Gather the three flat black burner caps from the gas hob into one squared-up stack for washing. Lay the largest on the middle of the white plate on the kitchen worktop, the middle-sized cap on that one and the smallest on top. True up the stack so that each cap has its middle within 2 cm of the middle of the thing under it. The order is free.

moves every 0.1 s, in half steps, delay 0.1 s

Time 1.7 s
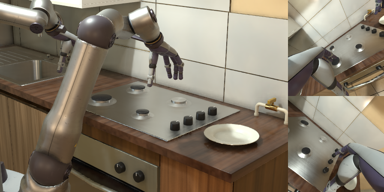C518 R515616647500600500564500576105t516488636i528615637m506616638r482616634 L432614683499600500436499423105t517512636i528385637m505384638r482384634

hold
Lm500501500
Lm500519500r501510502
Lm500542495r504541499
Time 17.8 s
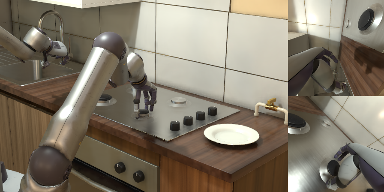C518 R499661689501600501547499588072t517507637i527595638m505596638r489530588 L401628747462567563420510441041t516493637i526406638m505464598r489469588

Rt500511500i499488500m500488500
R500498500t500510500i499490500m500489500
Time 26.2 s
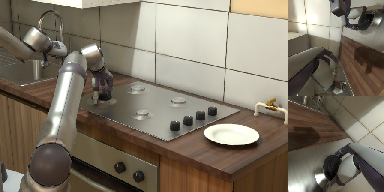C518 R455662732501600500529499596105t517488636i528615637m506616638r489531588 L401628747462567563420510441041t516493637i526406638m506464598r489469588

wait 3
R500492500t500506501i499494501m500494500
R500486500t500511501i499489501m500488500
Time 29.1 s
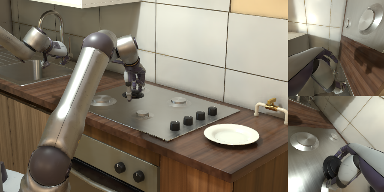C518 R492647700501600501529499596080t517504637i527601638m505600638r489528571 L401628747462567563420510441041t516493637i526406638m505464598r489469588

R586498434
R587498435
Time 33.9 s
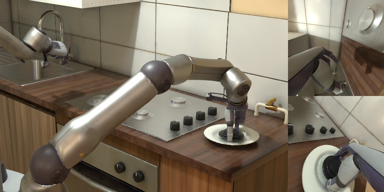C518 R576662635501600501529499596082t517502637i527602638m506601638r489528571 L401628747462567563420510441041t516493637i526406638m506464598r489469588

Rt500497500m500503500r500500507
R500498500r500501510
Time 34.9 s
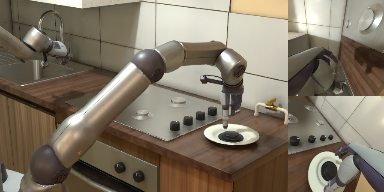C518 R571646632501600501529499596102t516492637i528610638m506611638r489530586 L401628747462567563420510441041t516493637i526406638m505464598r489469588

R454448471
R462458474
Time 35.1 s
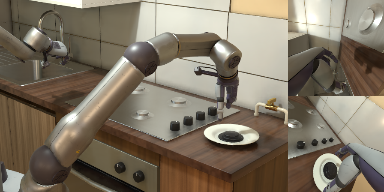C518 R566638628501600501529499596105t516488635i528613638m505615638r489531588 L401628747462567563420510441041t516493637i526406638m505464598r489469588

R470470480
R478478486
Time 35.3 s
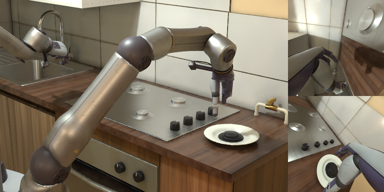C518 R560632624501600501529499596105t516488635i528615637m505616638r489531588 L401628747462567563420510441041t516493637i526406638m505464598r489469588

R490490493
hold
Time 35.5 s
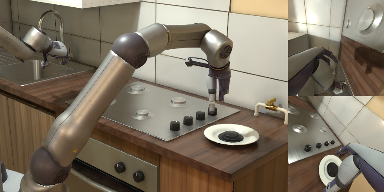C518 R557630623501600501529499596105t516488635i528615637m506616638r489531588 L401628747462567563420510441041t516493637i526406638m506464598r489469588

R500500500
hold
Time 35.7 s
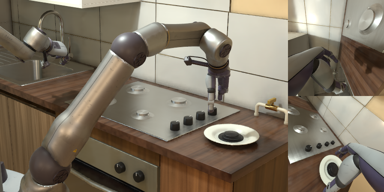C518 R557629622501600501529499596105t516488635i528615637m505616638r489531588 L401628747462567563420510441041t516493637i526406638m506464598r489469588

hold
hold
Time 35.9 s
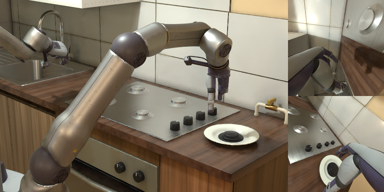C518 R557629622501600501529499596105t516488635i528615637m505616638r489531588 L401628747462567563420510441041t516493637i526406638m505464598r489469588

hold
hold
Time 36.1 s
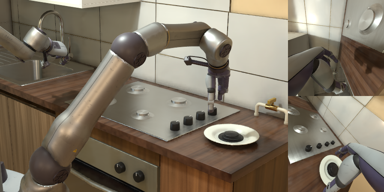C518 R557629622501600501528499596105t516488635i528615637m506616638r489531588 L401628747462567563420510441041t516493637i526406638m505464598r489469588

hold
hold
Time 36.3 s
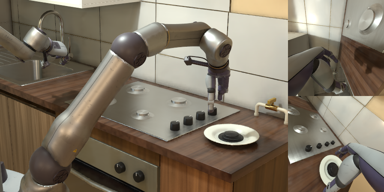C518 R557629622501600501528499596105t516488635i528615637m505616638r489531588 L401628747462567563420510441041t516493637i526406638m505464598r489469588

done
